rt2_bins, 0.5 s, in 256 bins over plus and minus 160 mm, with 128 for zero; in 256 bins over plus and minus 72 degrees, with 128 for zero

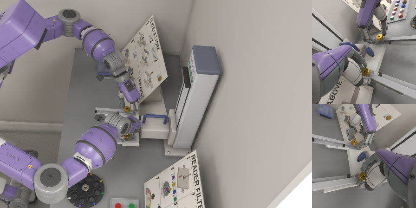R 578 -33 905, 0 -1 -100, 60 80 -1, 32, tips 15 23 124, 24 70 125, 6 70 125, -10 40 63. L 579 107 906, 0 1 -100, -73 68 1, 32, tips 16 -23 124, 23 -70 125, 6 -70 126, -10 -40 64. Base. Camera 503 -811 2026, 14 64 -76, 99 -5 14

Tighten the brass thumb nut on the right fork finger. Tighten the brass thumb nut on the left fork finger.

0 128 128 128 128 128 219 204 128 132 128 128 123 128 128 123 128 128 128 129 128 128 128 128 128 219 206 127 123 128 128 133 128 128 134 128 128 128 129 128 128 128
